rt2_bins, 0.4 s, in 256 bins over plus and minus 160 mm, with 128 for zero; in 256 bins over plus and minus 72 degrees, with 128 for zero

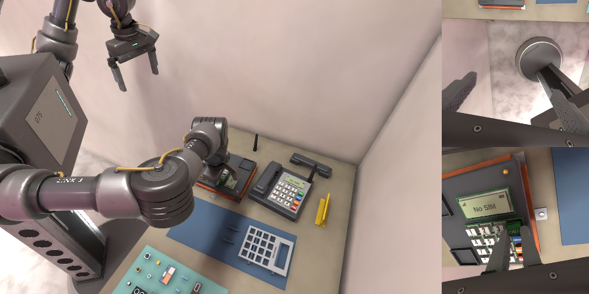R 574 -97 65, 5 20 -98, -61 -77 -19, 16. L 375 71 394, 0 0 -100, -76 -65 0, 110. Base. Camera 495 -614 754, 12 69 -71, 98 -19 -1

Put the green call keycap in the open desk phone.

0 128 127 124 128 128 128 222 128 128 128 128 128 128 0 128 128 128
